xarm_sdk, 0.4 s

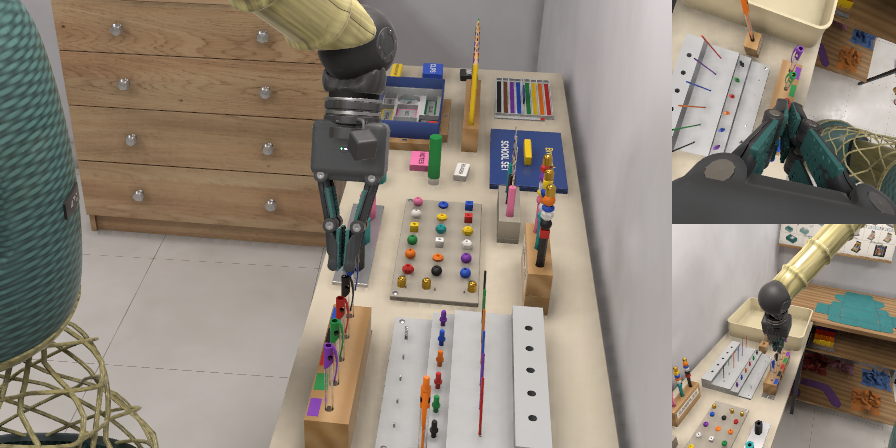R 579 -219 178, -5 -42 -91, -99 12 0, 4. Camera 599 -1084 744, -3 85 -52, 100 3 0
arm.set_servo_cartesian([579.3, -219.4, 178.0, -179.8, -25.2, -97.1])
arm.set_gripper_position(27)

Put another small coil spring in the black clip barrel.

arm.set_servo_cartesian([579.5, -219.7, 169.8, -179.7, -25.1, -97.1])
arm.set_gripper_position(0)
